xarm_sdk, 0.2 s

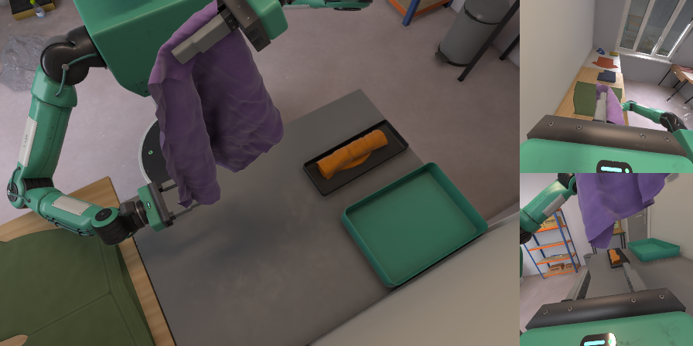R 517 -115 949, 5 100 -2, 100 -5 -1, 62. L 569 -45 1444, 0 -94 -34, -100 0 0, 2. Base. Camera 899 -112 1767, -38 19 -91, 49 87 -2
right.set_servo_cartesian([516.5, -115.5, 949.4, -164.3, -88.6, 71.6])
right.set_gripper_position(483)
left.set_servo_cartesian([569.3, -45.3, 1443.6, -179.9, -70.2, -90.1])
left.set_gripper_position(13)
base.move(0.0, 0.0, 0.0)

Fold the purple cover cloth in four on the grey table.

right.set_servo_cartesian([516.6, -115.0, 949.2, -160.8, -88.7, 68.2])
left.set_servo_cartesian([569.7, -45.8, 1443.6, -180.1, -70.2, -90.1])
left.set_gripper_position(4)
base.move(0.0, 0.2, 0.0)
